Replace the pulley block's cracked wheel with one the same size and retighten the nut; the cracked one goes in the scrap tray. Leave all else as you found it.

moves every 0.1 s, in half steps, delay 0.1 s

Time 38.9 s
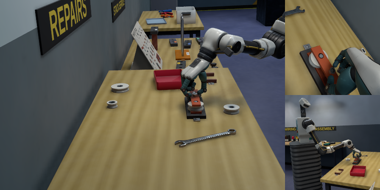C520 R546623588501600499406501465013t517527607i517567608m507544574r490540565l478539559e636589637

R504498498504614500500
R504498498504616500500
R506498497502616500500
R506496497502606500500
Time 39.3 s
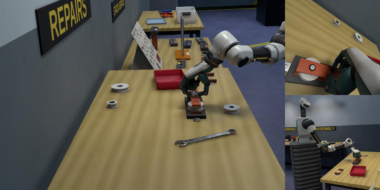C520 R546623588500600499410501544013t517527607i517567608m507544574r490540566l479539559e637586619

R504494498502588498500
R504494498502560498500
R504494500502528498500
hold
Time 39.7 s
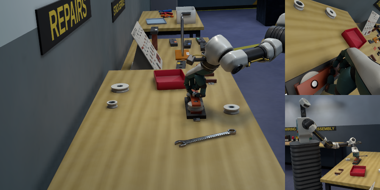C520 R547623588500600500454500589013t517527607i517567608m507544574r490540566l479539559e628576606

R504496500500500500500
hold
Rt500505500i501495500
R502498498
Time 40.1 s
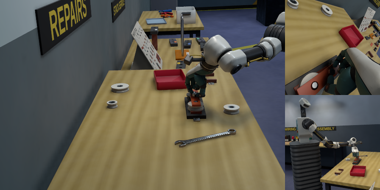C520 R547622588500600500455500589013t517527607i517567608m507544574r490540566l479539559e628576606

R500496496i501495500
R500496496500496500500t500498500i500495500
R502496498500494502500i500495500
R504496500500486502500t500498499i500499499
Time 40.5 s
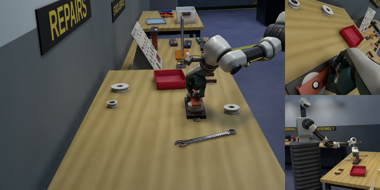C520 R547622587500600500454500589006t517531607i518561608m507544574r490540566l479539559e628575606

R504496500500474500500t501504498i501497498m500500499r500501498l500500499
R502498500500442500500t501508497i502494496m500500497r500500497l501500497
R500496500500410500500t501509496i502492495r500500497
R500496500500392500500t500507497i501492496m500500497r500500497
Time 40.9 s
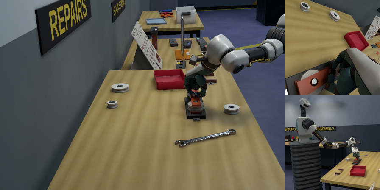C520 R547623588500600500430500571005t518532606i519560607m507544572r490540564l479539558e634583613

R500496500500390500500t501507497i501491496m500500497r500500497l501500498
R500496500500386502500t501508497m500500497r500500497l500500498
R500496500500386502500m500500497r500500497l500500498
R500496498500388500500i501490495m500500497r500500497l500500498
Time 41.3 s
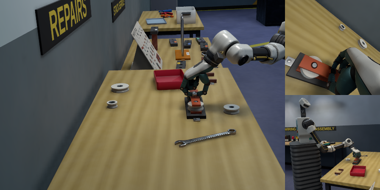C520 R546623588500600500401500511004t517532606i519560608m507544569r490540561l479539555e639589626

R500496498500388500500m500500497l500501498
R500496498500390500500
R500496498500392500500m500500497r500501498l500501498
R500496496500394500500
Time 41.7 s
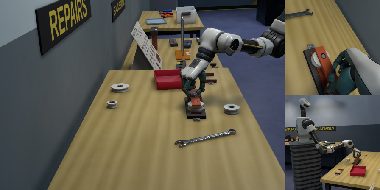C520 R546622587500600500423500437004t517532606i518560608m507544565r490540558l479540553e632587642

R500496496500392498500
R502496496500392498500m500501499r499501499l500501499
R502494498500392498500
R502492498498404498500
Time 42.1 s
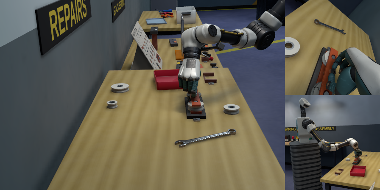C520 R546622587499600501488501401004t518532607i518559608m507544563r490541557l478541551e618578644

R504492498498422498500i502491496r500502499
R504490498500448498500
R504490500502476500500
R504492500
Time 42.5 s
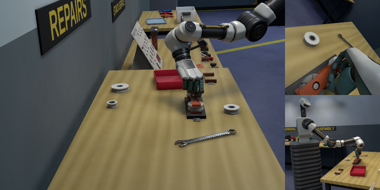C520 R546622586500600499542499409004t518532607i519559608m507545563r490543556l478542551e607567633

hold
hold
R504494502502502498500t500505497i500495497
R504494502502504498500t500501499i500498499
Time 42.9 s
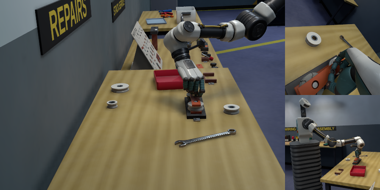C520 R546622586499600499544500410004t518532607i519559608m507545563r490543556l478542551e607567632

R504494502502510498500t500499500i500501500
R502494502500524500500t500496501i500503500
R502498502500554500500t500494501i500506499m500500501
R502498504502580500500t500493500i499508499m500499505r500499502l500499501
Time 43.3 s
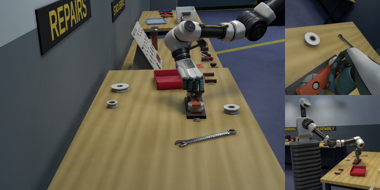C520 R546622586500600500537500407007t518531607i518561609m507545563r490543556l478542551e608568634

R504498502502596500500t500498499i499506500m500498507r500498506l501498505
R504496502500600502500i499502500m500498508r500498505l500498504
R506498501500606502500m499500506r500497505
R504498500500608500500i500499500m499501504r500499505l501498503
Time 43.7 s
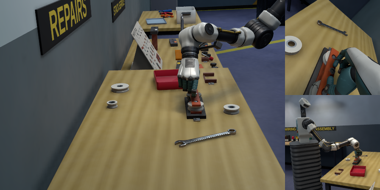C520 R545622587501600501475501403014t518526607i517568608m507543569r490541560l478540555e620580646

R504498498500610500500m500501503l501499503
R504498500500612502500m500500502r500501503
R504498500502614502500
R504498500502614500500r500500501l500500501
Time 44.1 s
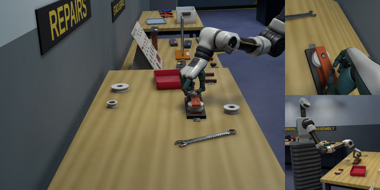C520 R546622588501600500415501448013t518527607i517567608m506543574r490540565l479538558e633588641

R504498498502614500500
R506500501504616500500l500501501
R506498499504614498500l500501501
R506498497502614498500
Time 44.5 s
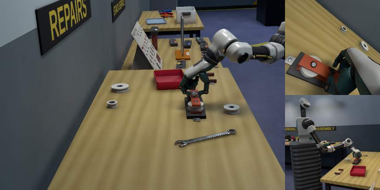C520 R546622588500600499403501526013t518527607i517567608m506543574r490540566l479538559e638588623

R504496496502604500500
R504496498504586500500
R504494500504560498500
R506494501502530498500
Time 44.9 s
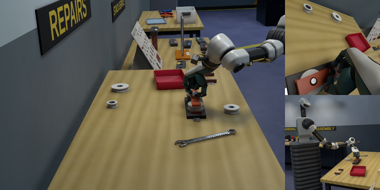C520 R546622588500600500444500583013t518527607i517567608m506543574r490540566l478539559e630578608

hold
hold
hold
hold
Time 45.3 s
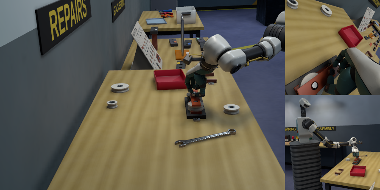C520 R547622588501600501456500590013t518527607i517567608m506543574r490540566l478539559e627575606

hold
R500496498
R500496498
hold
hold
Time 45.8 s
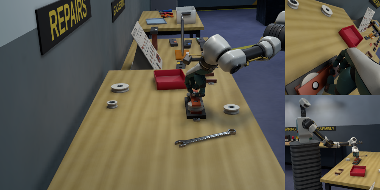C520 R547622587501600501456500590013t518527607i517567608m506543574r490540566l478539559e627575606

R502498500498500502500t500505500i501495500
R504500500498498504500
R504500500500496502500i501495500
R504498500500494500500i500495500
R502496500500486500500t500497500i500495500
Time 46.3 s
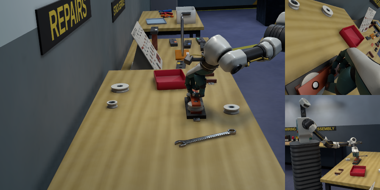C520 R547622587500600500454500589007t518531607i518562608m506543574r490540566l478539559e628576606

R502496500500472500500i500497500
R502498500500438500500t500502498i500497498m500500499r500500499
R502498500500408500500t500506497i501494496m500500497r500500497l501500497
R502496500500392502500t501509496i502492495
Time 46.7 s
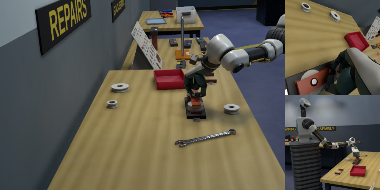C520 R546622588500600500435500576007t518529607i518560609m506543574r490540566l478539559e632580610

R500494500500388502500m500500497r500500497
R498494500500388502500t501509497i502490496m500500497r500500497l501500498
R498494498500386502500m500500497r500500497l500500498
R500494498500388502500i501490495m500500497r500500497l500500498
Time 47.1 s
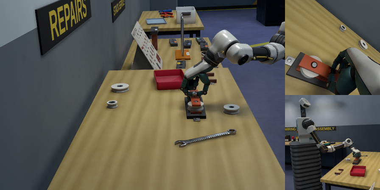C520 R546622588500600500400500509004t518532606i519559608m506543570r490540562l479539556e639589626

R500496498500388500500t500509496m500500497r500500497l500500498
R500496498500390500500
R502496498500390500500m500500497r500501498l500501498
R502496498500392500500
